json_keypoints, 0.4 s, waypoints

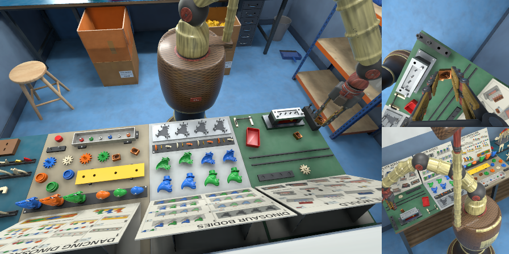R 455 539 131, 0 -1 -100, 83 56 -1, 33. Base. Camera 877 -134 800, -56 10 -83, 14 99 2
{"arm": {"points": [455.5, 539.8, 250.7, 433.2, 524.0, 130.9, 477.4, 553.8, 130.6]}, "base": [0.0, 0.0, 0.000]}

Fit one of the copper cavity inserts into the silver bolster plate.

{"arm": {"points": [427.0, 522.3, 267.1, 424.0, 499.7, 147.3, 430.2, 541.8, 146.8]}, "base": [0.0, 0.2, 0.000]}
